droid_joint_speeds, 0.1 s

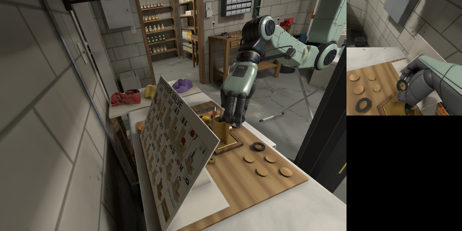R joints -33 -2 121 17 -84 -23, 414 309 172, 1 3 -100, 51 86 4, 35, tips 20 28 149, 31 82 150, 8 82 150, -14 51 68. Torso joints 806. Base. Camera 499 752 476, 24 -80 -55, -97 -20 -13

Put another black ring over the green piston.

[0.48, 0.25, 0.25, 0.27, -0.60, -0.21, 0.83, 0.000, 0.000, 0.000, 0.000, 0.000, 0.000, 0.000, 0.000, 0.000, 0.000, 0.000, 0.000, 0.000, 0.000, 0.000, 0.00]
